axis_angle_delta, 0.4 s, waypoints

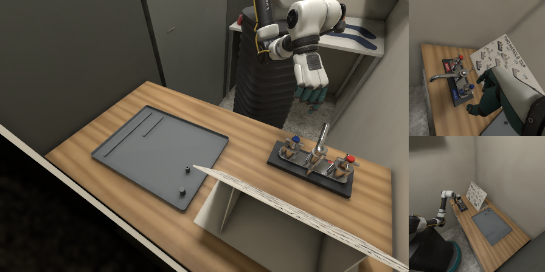R 532 -215 217, 0 0 -100, 100 -3 0, 40, tips 15 9 124, 15 84 125, 6 43 74, -10 40 66, -21 40 59. Base. Camera 893 -592 589, -64 12 -76, 23 97 -4

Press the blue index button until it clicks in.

done
